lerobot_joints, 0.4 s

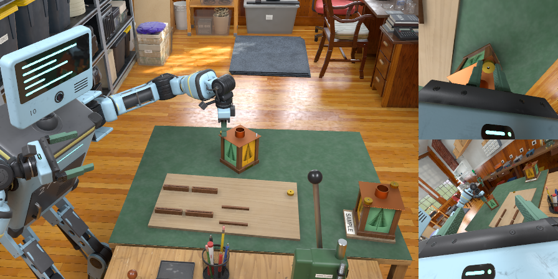R joints 95 50 -13 134 -88 60 42, 406 -139 415, 48 87 -7, 81 -47 -35, 110. L joints 129 64 -83 77 -89 105 -140, 538 495 154, 1 0 -100, -44 90 0, 24. Torso joints 375. Base. Camera 1130 -783 1028, -39 75 -54, 89 45 -2
{"right_j1.pos": 94.9, "right_j2.pos": 50.2, "right_j3.pos": -13.3, "right_j4.pos": 134.0, "right_j5.pos": -88.2, "right_j6.pos": 59.6, "right_j7.pos": 41.8, "right_grip.pos": 100, "left_j1.pos": 128.7, "left_j2.pos": 63.5, "left_j3.pos": -83.1, "left_j4.pos": 76.9, "left_j5.pos": -89.3, "left_j6.pos": 105.4, "left_j7.pos": -139.9, "left_grip.pos": 22, "t1.pos": 374.9, "forward.pos": 0.0, "left.pos": 0.0, "turn_left.pos": 0.0}

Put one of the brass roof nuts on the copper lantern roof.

{"right_j1.pos": 94.9, "right_j2.pos": 50.2, "right_j3.pos": -13.3, "right_j4.pos": 134.1, "right_j5.pos": -88.2, "right_j6.pos": 59.6, "right_j7.pos": 41.9, "right_grip.pos": 100, "left_j1.pos": 127.8, "left_j2.pos": 63.5, "left_j3.pos": -81.9, "left_j4.pos": 77.2, "left_j5.pos": -90.1, "left_j6.pos": 106.0, "left_j7.pos": -172.1, "left_grip.pos": 1, "t1.pos": 374.9, "forward.pos": 0.0, "left.pos": 0.1, "turn_left.pos": 0.0}
